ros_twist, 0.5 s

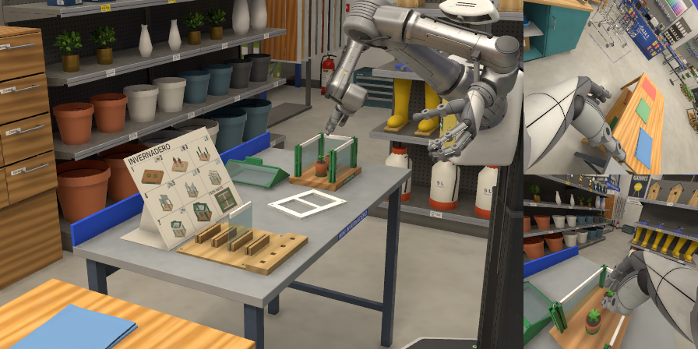R 460 -445 204, 42 -21 -88, -19 -97 15, 19, tips 16 33 134, 25 68 136, 7 68 135, -11 44 70. L 283 545 467, 93 3 -36, 19 -88 43, 104, tips 9 10 133, 25 -112 135, 6 -113 135, -11 -113 131. Base. Camera 545 2024 865, 6 -94 -32, -100 -7 -1

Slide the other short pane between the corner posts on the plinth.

right_twist: {linear: {x: 0.096, y: 0.217, z: 0.016}, angular: {x: 0.00, y: 0.00, z: 0.48}}
right_gripper: {position: 0.019}
right_thumb: {thumb_x: 0.000, thumb_y: 0.000, thumb_z: 0.000}
right_index: {index_x: 0.000, index_y: 0.000, index_z: 0.000}
right_middle: {middle_x: 0.000, middle_y: 0.002, middle_z: 0.000}
right_ring: {ring_x: 0.000, ring_y: -0.001, ring_z: 0.003}
left_twist: {linear: {x: 0.000, y: 0.001, z: 0.000}, angular: {x: 0.00, y: 0.00, z: 0.00}}
left_gripper: {position: 0.104}
left_thumb: {thumb_x: 0.000, thumb_y: 0.000, thumb_z: 0.000}
left_index: {index_x: 0.000, index_y: 0.000, index_z: 0.000}
left_middle: {middle_x: 0.000, middle_y: 0.000, middle_z: 0.000}
left_ring: {ring_x: 0.000, ring_y: 0.000, ring_z: 0.000}
cmd_vel: {linear: {x: 0.000, y: 0.000}, angular: {z: 0.000}}
